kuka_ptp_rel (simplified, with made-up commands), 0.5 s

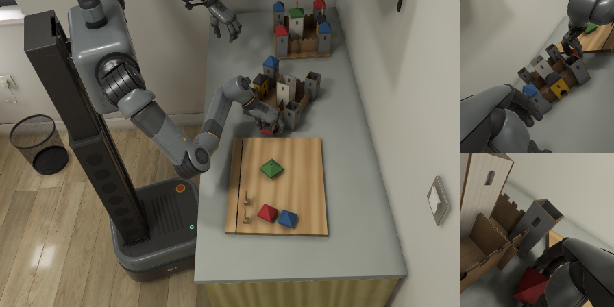R joints 23 38 -56 107 3 -91 98, 526 -159 28, 0 1 -100, 80 -60 0, 45, tips 17 16 123, 26 77 124, 6 78 124, -13 41 61. L joints 37 96 -50 132 86 -37 1, 488 231 192, 1 0 -100, -67 74 0, 45, tips 17 -16 123, 26 -78 124, 6 -78 124, -15 -78 121. Torso joints 698. Base. Camera 155 -1202 1232, 13 63 -77, 95 -29 -8

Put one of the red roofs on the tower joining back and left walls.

R: PTP_REL {A1 0.72, A2 0.90, A3 0.72, A4 2.38, A5 1.30, A6 -2.05, A7 -0.45}
R: GRIP(29.6)
R: SET_ring({ring_x -0.1, ring_y 1.0, ring_z -3.3})
L: GRIP(45.6)
